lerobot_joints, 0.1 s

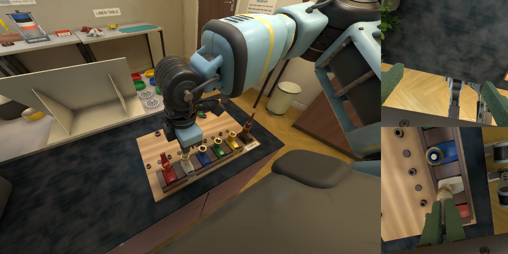R joints 150 34 -107 124 -75 78 -3, 410 -123 146, 1 -3 -100, -100 3 -1, 6. L joints 153 58 -94 116 113 -101 60, 437 272 262, 0 0 -100, 0 -100 0, 110. Torso joints 277. Base. Head -29 48. Camera 222 -38 466, 59 -32 -74, -48 -88 0
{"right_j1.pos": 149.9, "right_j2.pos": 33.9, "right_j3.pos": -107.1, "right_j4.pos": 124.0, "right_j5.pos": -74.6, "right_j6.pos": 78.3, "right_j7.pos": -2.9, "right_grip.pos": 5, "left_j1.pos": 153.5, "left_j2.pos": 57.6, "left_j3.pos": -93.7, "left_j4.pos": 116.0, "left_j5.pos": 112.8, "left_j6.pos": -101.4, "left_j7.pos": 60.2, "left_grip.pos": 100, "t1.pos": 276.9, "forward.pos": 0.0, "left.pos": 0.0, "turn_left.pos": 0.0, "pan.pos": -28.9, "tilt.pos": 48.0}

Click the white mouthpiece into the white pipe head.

{"right_j1.pos": 148.3, "right_j2.pos": 33.8, "right_j3.pos": -108.1, "right_j4.pos": 124.4, "right_j5.pos": -76.9, "right_j6.pos": 77.2, "right_j7.pos": -2.2, "right_grip.pos": 0, "left_j1.pos": 153.5, "left_j2.pos": 57.7, "left_j3.pos": -93.7, "left_j4.pos": 116.0, "left_j5.pos": 112.8, "left_j6.pos": -101.4, "left_j7.pos": 60.2, "left_grip.pos": 100, "t1.pos": 276.9, "forward.pos": 0.0, "left.pos": 0.0, "turn_left.pos": 0.0, "pan.pos": -28.8, "tilt.pos": 48.0}
